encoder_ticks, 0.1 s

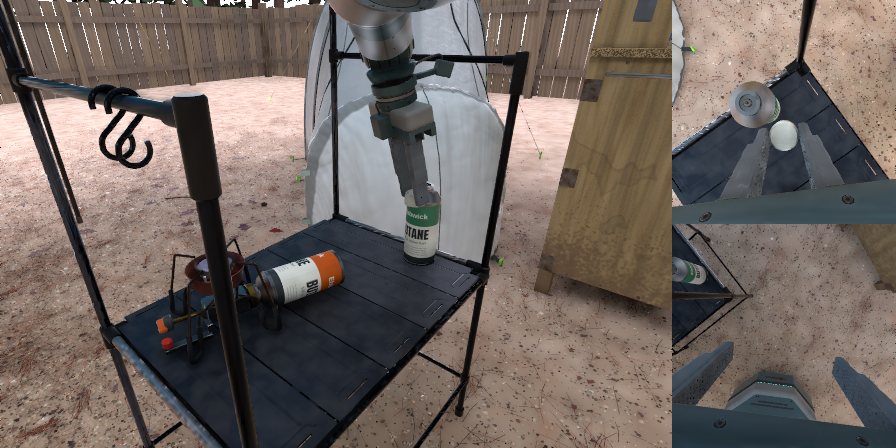R joints 107 3 -95 54 -74 97 -129, 718 14 447, 0 0 -100, 0 -100 0, 128. L joints 86 40 -103 54 111 -68 -63, 769 377 168, 8 -25 -96, -95 -30 0, 38. Torso joints 437. Camera 125 553 429, 90 -5 -44, -6 -100 -2
3271,2079,969,2660,1209,3152,583,128,3027,2499,876,2663,3308,1276,1332,38,437

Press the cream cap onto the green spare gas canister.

3271,2079,969,2658,1210,3153,582,128,3062,2438,868,2595,3317,1257,1437,0,436
